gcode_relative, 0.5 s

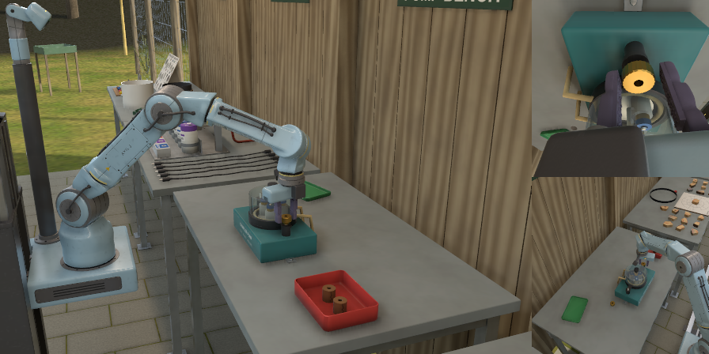R 579 -306 114, 0 0 -100, -97 -23 0, 35. Base. Camera 103 -1548 671, 30 90 -32, 95 -32 -1

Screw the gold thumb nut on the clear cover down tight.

G91 G1 X-12.4 Y11.9 Z-0.3 A0.0 B0.0 C59.9 S35.5
